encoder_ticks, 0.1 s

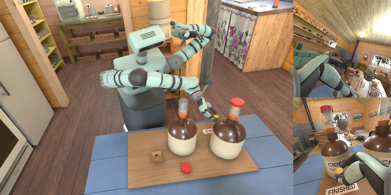R joints 140 15 -103 80 -150 90 -32, 647 161 101, 61 52 -61, 65 -76 0, 8, tips 13 25 104, 13 55 105, 5 36 56. L joints 51 116 46 144 -128 92 -62, 398 179 395, 73 -64 -25, -69 -66 -29, 81, tips 13 10 103, 18 -89 104, 3 -89 105. Torso joints 68. Camera 1067 -333 693, -75 27 -60, 41 91 -10
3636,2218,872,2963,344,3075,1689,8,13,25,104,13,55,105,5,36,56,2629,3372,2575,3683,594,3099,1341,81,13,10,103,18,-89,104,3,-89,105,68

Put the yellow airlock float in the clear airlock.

3696,2301,889,3042,397,3042,1651,0,14,35,101,14,47,102,5,36,54,2627,3372,2575,3683,593,3097,1342,81,13,10,103,18,-89,104,3,-89,105,68
